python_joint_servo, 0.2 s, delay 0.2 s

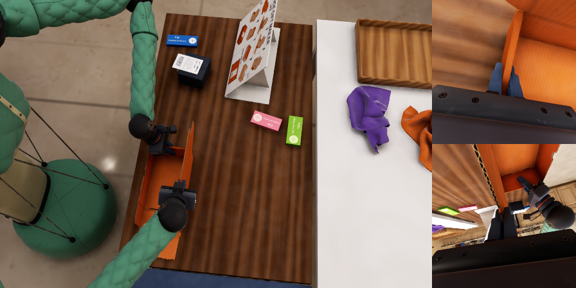R joints 68 51 -78 109 -75 54 -41, 722 -92 228, -3 71 -70, -100 2 5, 3. L joints 66 42 -99 121 -145 77 -92, 644 98 48, 44 0 -90, -2 -100 0, 9. Torso joints 738. Base. Camera 876 -509 1480, -4 42 -91, 99 11 0
right.servo_j([1.185, 0.884, -1.362, 1.900, -1.305, 0.940, -0.721])
right.gripper.move(0.003)
left.servo_j([1.159, 0.736, -1.725, 2.119, -2.536, 1.343, -1.604])
left.gripper.move(0.009)
torso.move(0.738)
base.move(0.000, 0.000, 0.000)

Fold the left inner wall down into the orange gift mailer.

right.servo_j([1.180, 0.870, -1.365, 1.881, -1.285, 0.957, -0.736])
right.gripper.move(0.000)
left.servo_j([1.141, 0.722, -1.747, 2.085, -2.569, 1.310, -1.591])
left.gripper.move(0.008)
